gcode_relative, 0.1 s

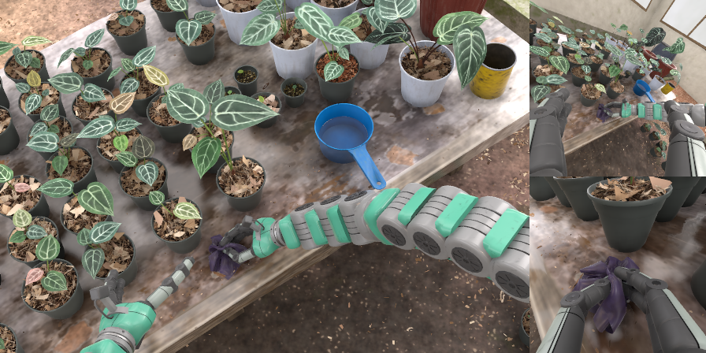R 773 327 23, 40 72 -57, 88 -48 0, 0, tips 0 -8 146, 12 3 147, -12 4 146. L 601 488 370, 79 -48 -39, -33 -86 39, 126, tips 0 75 145, 12 -74 147, -12 -74 147. Camera 90 400 1355, 52 -14 -84, -36 -93 -7

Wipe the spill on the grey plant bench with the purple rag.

T1 G91 G1 X5.4 Y-10.9 Z0.0
T2 G91 G1 X-0.4 Y0.5 Z0.1
